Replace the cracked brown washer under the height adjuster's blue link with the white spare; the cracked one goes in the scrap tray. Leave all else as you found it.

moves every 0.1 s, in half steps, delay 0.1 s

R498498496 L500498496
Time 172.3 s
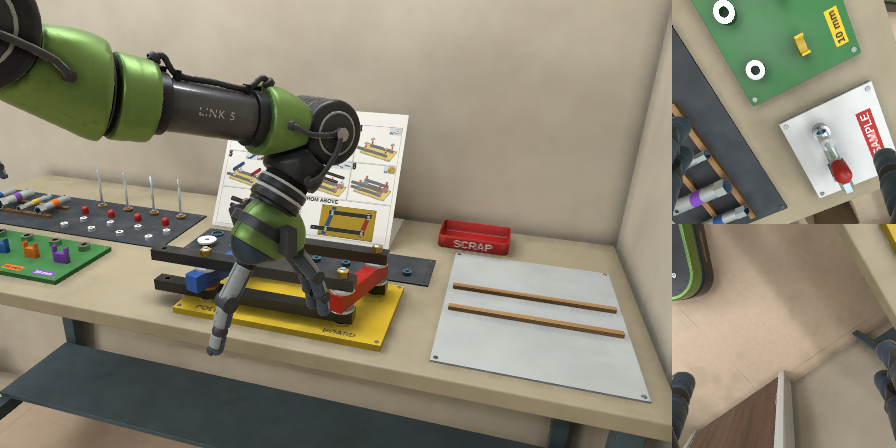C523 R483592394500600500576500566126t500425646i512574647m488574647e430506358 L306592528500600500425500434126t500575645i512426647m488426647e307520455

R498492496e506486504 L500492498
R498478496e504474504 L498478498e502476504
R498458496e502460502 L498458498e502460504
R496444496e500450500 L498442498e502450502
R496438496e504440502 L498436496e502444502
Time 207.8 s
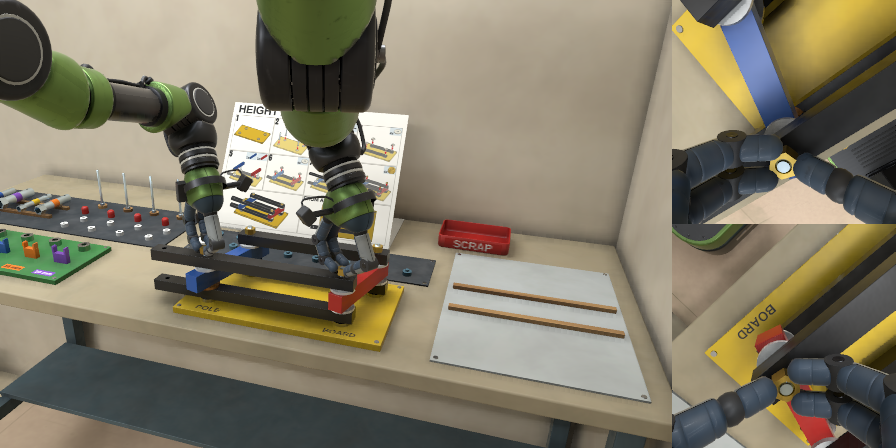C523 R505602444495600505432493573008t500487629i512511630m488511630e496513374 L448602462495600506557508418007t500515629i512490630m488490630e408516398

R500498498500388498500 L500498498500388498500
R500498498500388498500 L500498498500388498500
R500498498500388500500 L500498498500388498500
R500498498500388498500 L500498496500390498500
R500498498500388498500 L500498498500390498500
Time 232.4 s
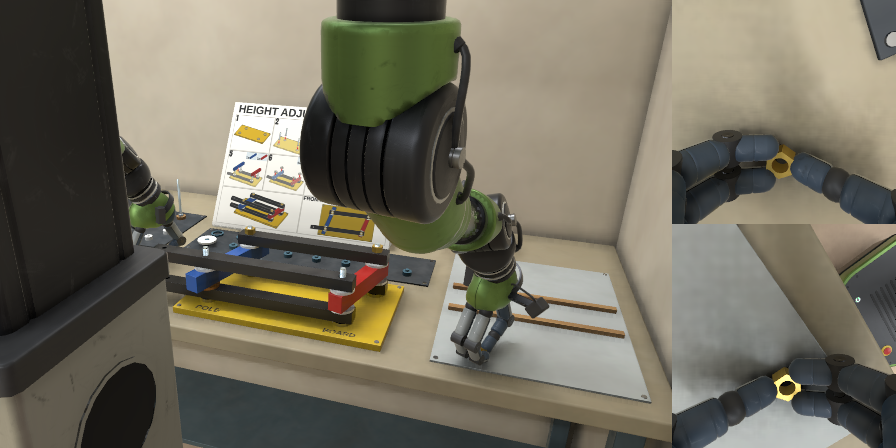C523 R558625425495600495427493432008t500487629i512512630m488512631e510527350 L413626497495600495573507568008t500513629i512488630m488488630e404520417

Rt500501499i500499499m500499499 Lt500499500i500501500m500501500
Rt500499500i500501500m500501500 Lt500501500i500499500m500499500
Rt500498500i500502500m500502500 Lt500503500i500498500m500498500
R500500498t500496500i500503500m500503500 Lt500504500i500497499m500497499
Rt500495500i500505500m500504500 Lt500505501i500496500m500496500
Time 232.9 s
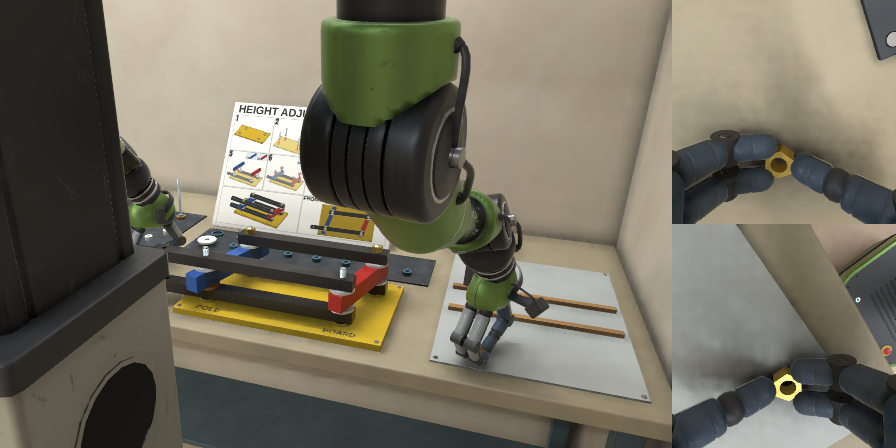C523 R558625425495600495427493432010t500486629i512513631m488513631e510527350 L413626497495600495573507568010t500513629i512486631m488486630e404520417

Rt500491500i500509500m500509500 Lt500510501i500491500m500491500
Rt500491501m500508500 Lt500511501i500493500m500493500
Rt500492501i500504500m500505500 Lt500510501i500496500m500496500
Rt500494501 Lt500508501
R500498498500504500500t500495501 L500496498498504500500
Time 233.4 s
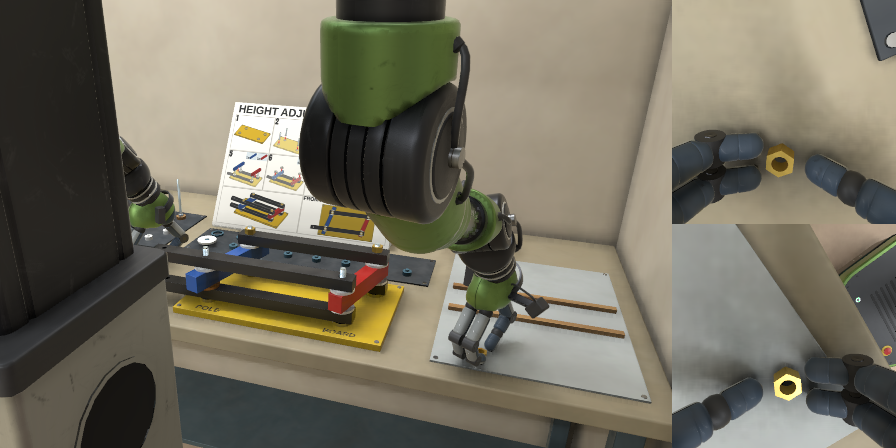C523 R558625425495600495427493432028t500477629i512522631m488522631e510527350 L413626497495600496573507568027t500523628i512478630m488478630e403520417

R500480498500522500500 L500478498498522500500t500504502m500500501
R500458500500546500500t500498501 L500458498500544500500t500502502
R500440500500574500500t500502500 L500438498500574500500t500497500
R500432498500598500500t500504500 L500430496500596500500t500495499
R500430498502612498500 L500426498500612500500
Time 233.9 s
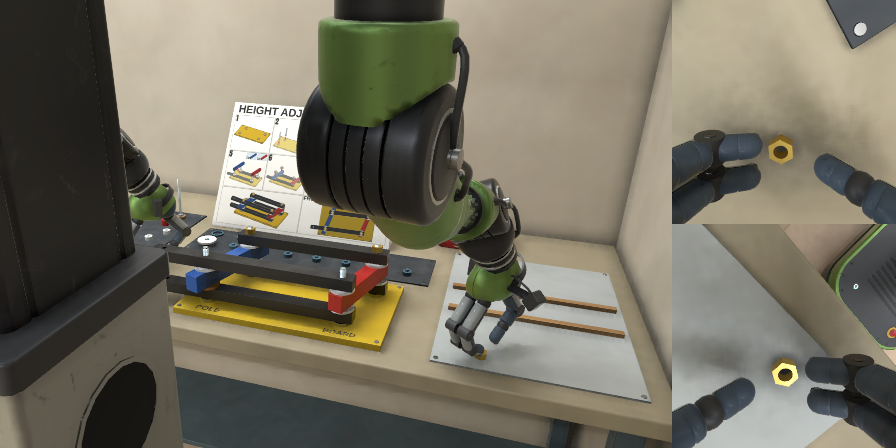C523 R558620425494600496415492448032t500473630i512522631m488522631e509527349 L413621498494600496586507551032t500527630i512478630m488478631e403520416

R502428500502620498500 L500426500500620500500
R502428502508624497500 L500428500504624500500t500499500
R502428502514626495500 L500426500508626503500
R500432500518626495500 L502428498512626503500
R498434500520626497500 L504428496514626505500
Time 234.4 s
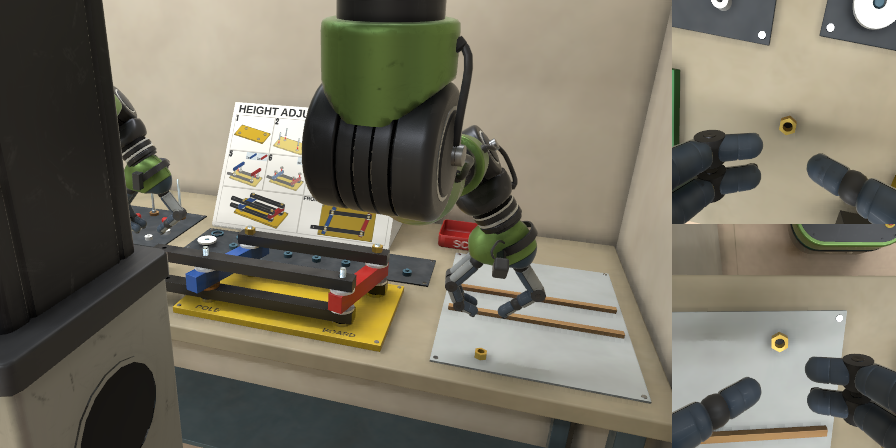C523 R558606426495600506404493528028t500477630i512522631m488522631e510527350 L413607498493600505596508472028t500523629i512478630m488478631e403519419

R491440507522624504500 L513438493514624507500
R483452517524624508500 L523448492511624511500
R472468532523622514500 L541466489509624513500
R463480545523622518500 L555478488505624514500
R452492555520622523500 L565490483503624514500
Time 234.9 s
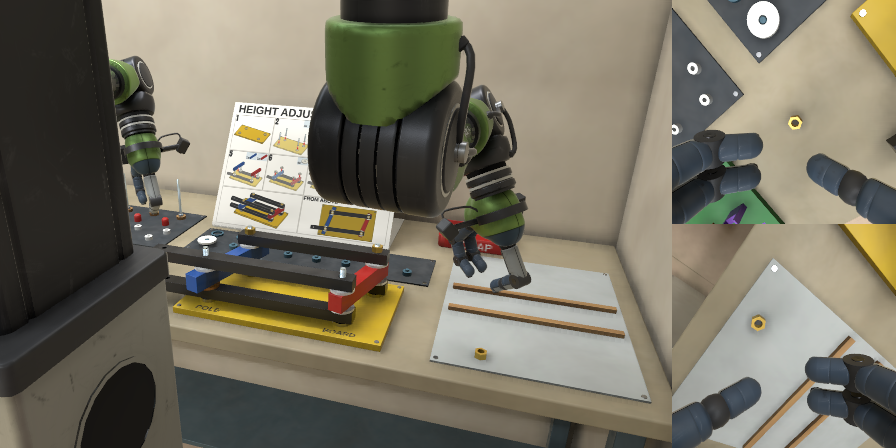C523 R556595429507597523461482590028t500477630i512522631m488522631e511527353 L416595497499598520538519409028t500523629i512478630m488478631e406519418

R448496560518622527500 L572496481503624514500
R444500560514622531500 L574498479501624514500
R442500562512622533500 L576498479499624514500
R442500562506622534500 L576500479497624514500
R441500564504622534500 L576500479495624514500
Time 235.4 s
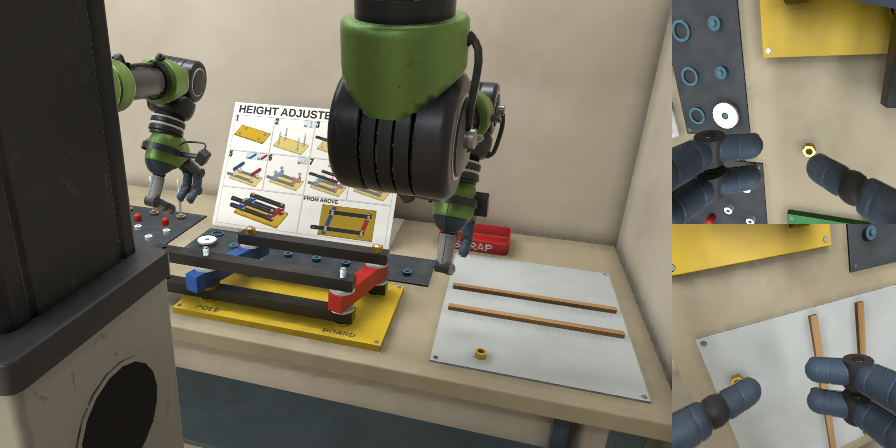C523 R546594441513596526546471584028t500477630i512522631m488522631e514526361 L430594494507598519452520414028t500523629i512478630m488478631e413520416

R441500566500622532500 L576500479491624513500
R439500564498622530500 L574500479489624513500
R439500564496624528500 L574500479487624513500
R439500564492624526500 L574500479487624511500
R439500566488626521500 L574500479491624507500
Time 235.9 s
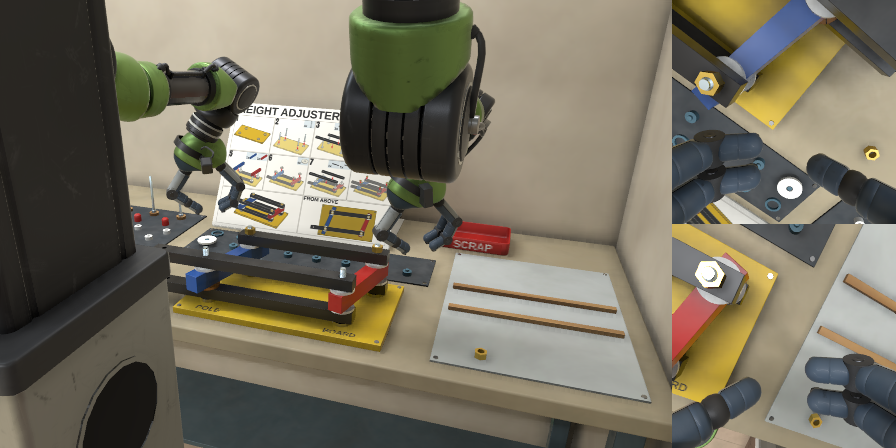C523 R534594454512598514597485517028t500477630i512522631m488522631e516525368 L446594490509599505402510483028t500523629i512478630m488478631e421519414

R441500566485626517500 L572502481496624504500
R444502560487626513500 L566504481500624500500
R452506553491624507500 L555506484500624500500
R465512536498620504500 L537512487500620498500
R479516521502612502500 L521516491502610498500
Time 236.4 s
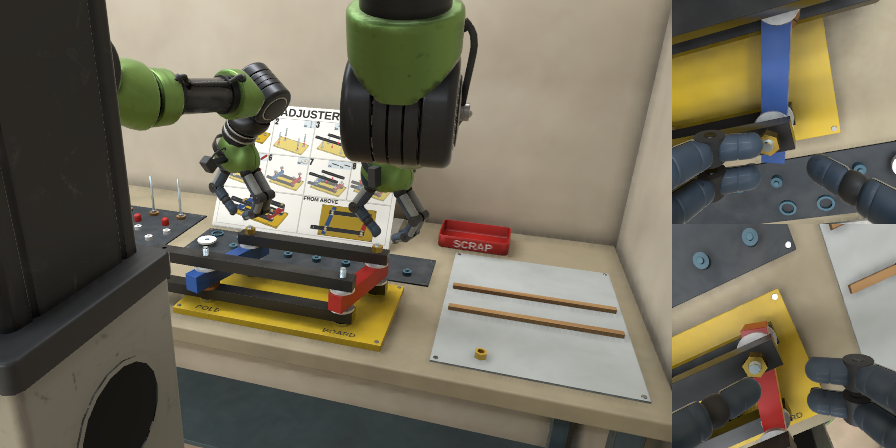C523 R523595466507600495576492435028t500477630i512522631m488522631e515524373 L461595487505600495424507565028t500523629i512478630m488478631e423521408

R489514509504590500500 L506516496502590498500
R494512506504568500500 L500512498502566498500
R496506504504540500500 L498506500502540498500
hold
hold
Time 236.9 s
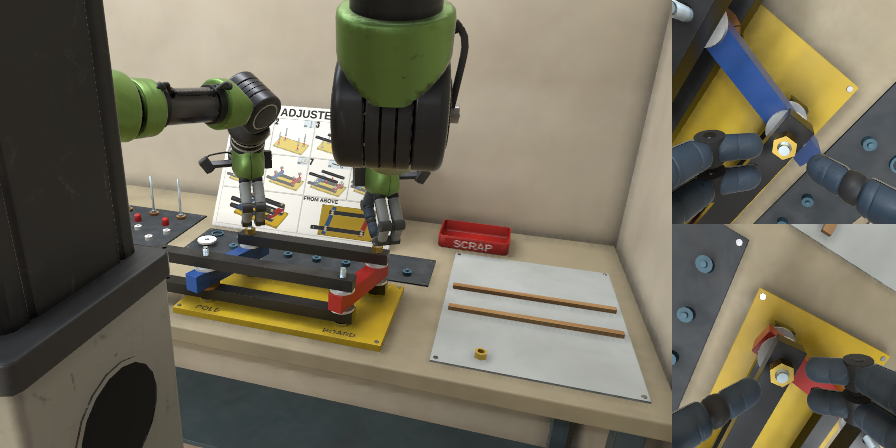C523 R521598468502600492525492404028t500477630i512522631m488522631e513524371 L463598486501600493475507596028t500523629i512478630m488478631e419523403

hold
hold
R500506496 L498506496
R500514494 L498514494500498500500
R500520494 L498520496
